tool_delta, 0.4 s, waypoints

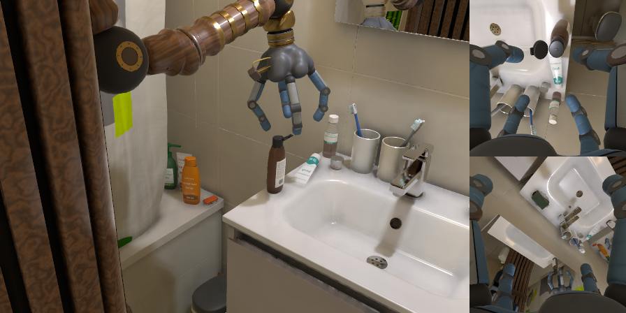R 579 49 780, 0 100 0, -76 0 64, 195, tips 0 -110 179, 109 0 179, 0 109 179, -109 0 179. L 145 414 1012, 19 98 -6, -98 19 -7, 103, tips 0 61 179, 61 0 179, 0 -61 179, -61 0 179. Camera 1517, 1 46 89, 100 -2 0

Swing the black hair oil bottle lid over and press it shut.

R500500500500500500500 L500503527500500500492t500497500i495500500m500505500r504500500
